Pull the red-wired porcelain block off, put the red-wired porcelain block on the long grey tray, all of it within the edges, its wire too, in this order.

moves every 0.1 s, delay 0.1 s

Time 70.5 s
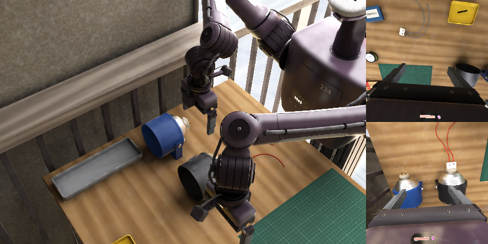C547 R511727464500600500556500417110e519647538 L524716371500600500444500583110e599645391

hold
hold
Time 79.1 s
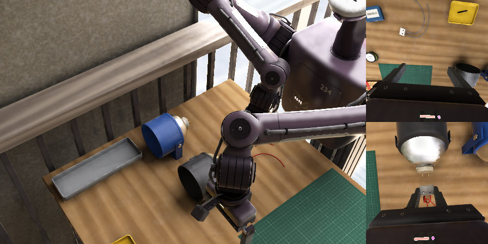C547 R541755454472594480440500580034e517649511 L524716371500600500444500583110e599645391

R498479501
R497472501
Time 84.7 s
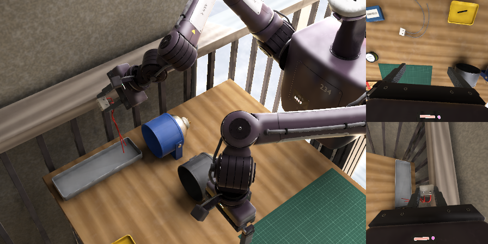C547 R444708462430570510451442565034e523641521 L524716371500600500444500583110e599645391

hold
hold
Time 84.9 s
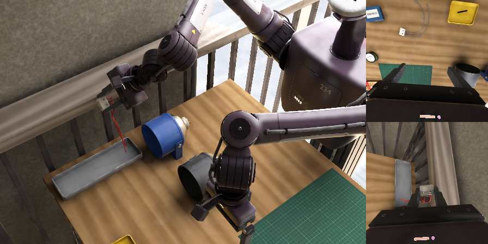C547 R444708462430570510451442565034e523641521 L524716371500600500444500583110e599645391

hold
R501502500
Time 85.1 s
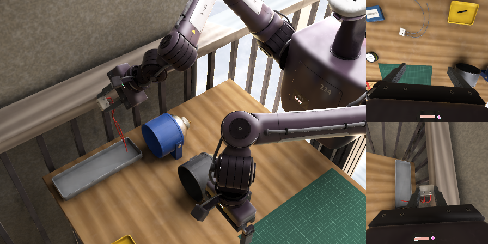C547 R444708462430570510451442565034e523641521 L524716371500600500444500583110e599645391

R501505500501500501500
R500510501502500502500
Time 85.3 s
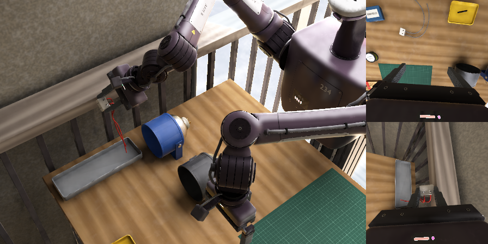C547 R444708462430570510451441564034e523641520 L524716371500600500444500583110e599645391

R500514500
R498520499502500501500e489511491
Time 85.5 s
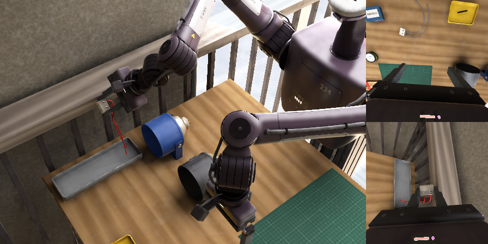C547 R443711462428569511452440563034e522642519 L524716371500600500444500583110e599645391

R496523498502500501500e485517490
R492524495e483520490
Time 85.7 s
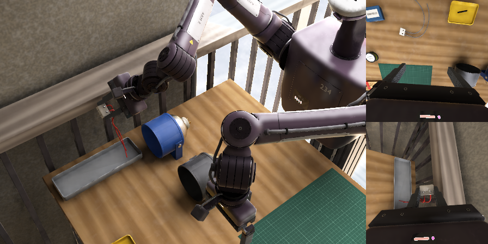C547 R443716461428569512452439563034e520644518 L524716371500600500444500583110e599645391

R489524491498500499500e481524490
R484522486496500498500e481525490
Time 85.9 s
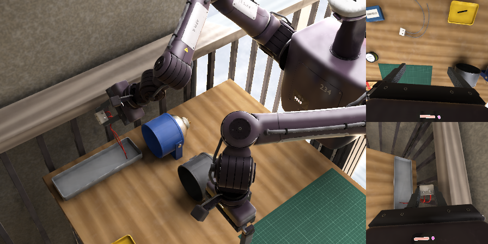C547 R440721460428569512452439563034e517648516 L524716371500600500444500583110e599645391

R480521484495500497500e481529490
R479520482494500496500e481532490
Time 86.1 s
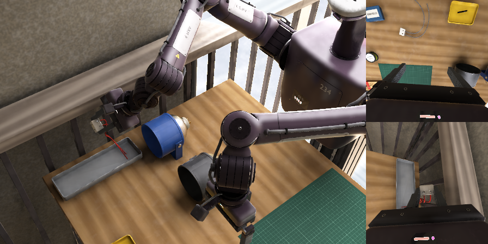C547 R436726456430571510451442565034e513653515 L524716371500600500444500583110e599645391

R478521482494500496500e483534488
R478523482494500497500e486533485
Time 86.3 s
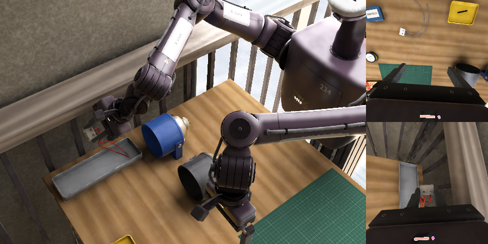C547 R431731452432573507449447567034e509660513 L524716371500600500444500583110e599645391

R480524482495499497500e489532482
R482525483496499497500e493530480
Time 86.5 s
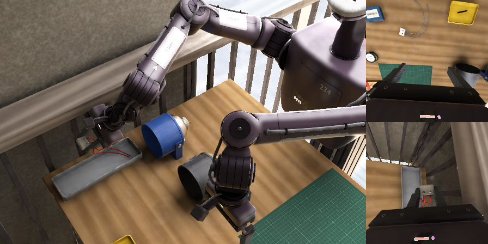C547 R426737448435575504448451570034e506667510 L524716371500600500444500583110e599645391

R482526484496500498500e496529477
R484526485495500498500e498526476
